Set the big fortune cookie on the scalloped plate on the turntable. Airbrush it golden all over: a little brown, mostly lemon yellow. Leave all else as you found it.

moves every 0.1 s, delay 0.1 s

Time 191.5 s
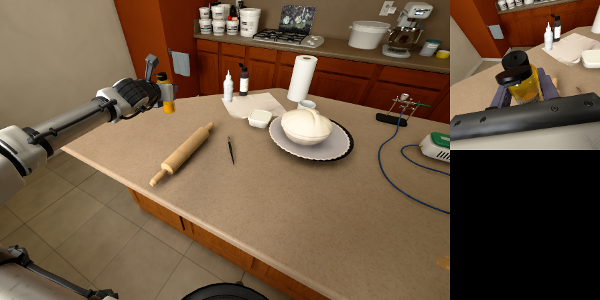C542 R452574412514534593599500485043e416549271 E500542

B485528520
B487525518
B488522516
B490518513
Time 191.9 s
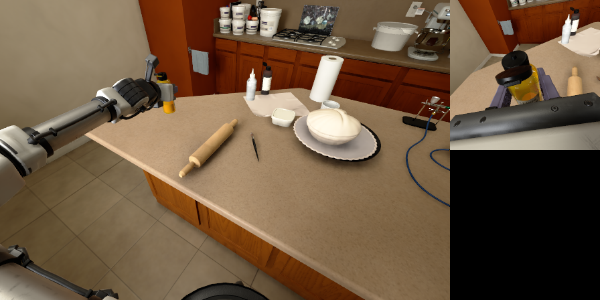C542 R452574412514534593599500485043e416549271 E500542

B493513510
B495509507
B497505505
hold
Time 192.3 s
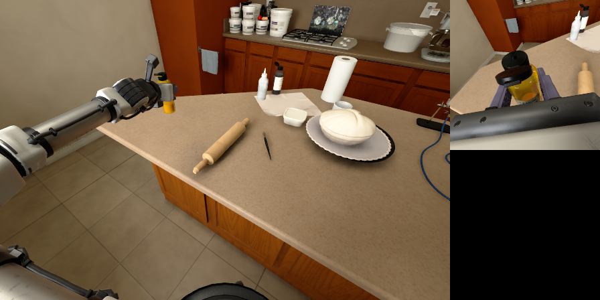C542 R452574412514534593599500485043e416549271 E500542

hold
hold
hold
hold
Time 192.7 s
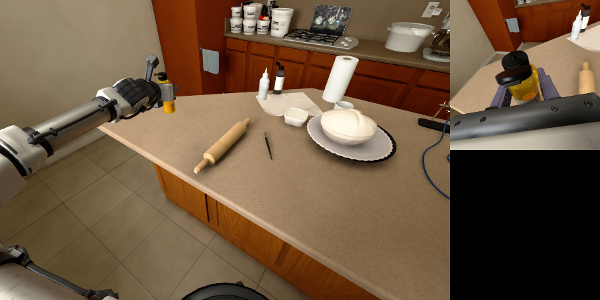C542 R452574412514534593599500486043e416549271 E500542

R502517513
R504534526
R505542532
R504541531
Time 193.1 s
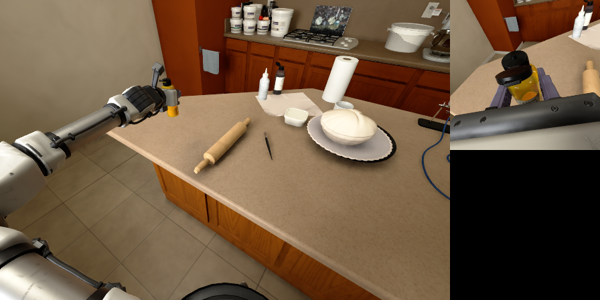C542 R454583419514535593599500485043e416555276 E500542

R504540528501501500500
R504541525
R502542520500500500500
R502541516
